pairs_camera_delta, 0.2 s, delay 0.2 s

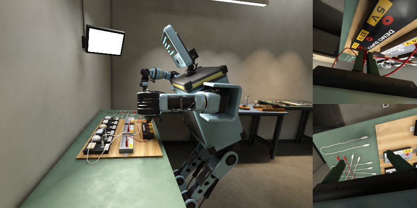R -114 -87 1444, -5 98 21, 14 21 -97, 110. L -54 116 1098, -29 60 75, -92 3 -39, 11. Base. Camera 443, 5 -98 -21

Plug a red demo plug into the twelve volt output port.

R: position x=+0 y=+0 z=+0 | L: position x=+0 y=+3 z=+0 rotation rx=-0.1 ry=-0.1 rz=-0.1 grip=-11 | base forward=+0 left=+0 turn_left=+0.0
